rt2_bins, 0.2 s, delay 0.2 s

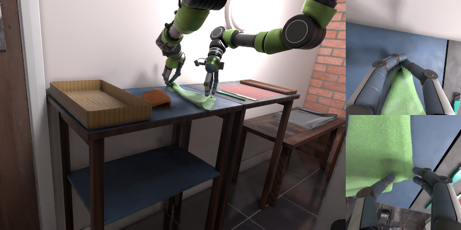R 516 -177 809, 1 -1 -100, 43 -90 1, 38, tips 0 -27 146, 12 28 147, -12 28 147. L 697 -102 819, 41 -15 -90, 0 -99 17, 0, tips 0 3 144, 12 0 147, -12 -10 147. Base. Camera -157 603 1026, 72 -62 -32, -63 -77 9

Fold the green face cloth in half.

0 128 128 128 128 128 128 214 128 130 128 128 125 128 128 126 128 128 128 128 128 128 128 255 128 128 128 128 128 128 128 128 128 128 128 128
